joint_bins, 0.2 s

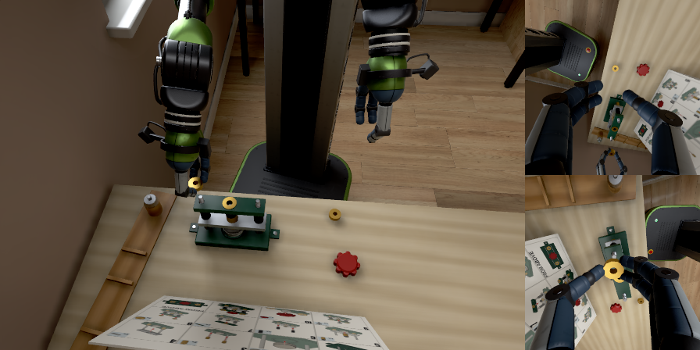R joints -21 1 89 -14 -52 -158, 511 -78 948, 0 -1 -100, -100 -7 0, 19, tips 0 -19 145, 12 18 146, -12 17 146. L joints -8 -26 129 -20 -68 -148, 360 219 1046, 0 0 -100, 93 38 0, 28, tips 0 23 145, 12 -22 146, -12 -22 147. Torso joints 842. Base. Camera 869 190 1542, -56 -20 -80, -31 95 -2

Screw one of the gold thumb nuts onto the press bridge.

128 128 127 128 129 128 9 128 128 128 128 128 128 128 128 128 128 128 128 128 128 128 56 128 128 128 128 128 128 128 128 128 128 128 128 128
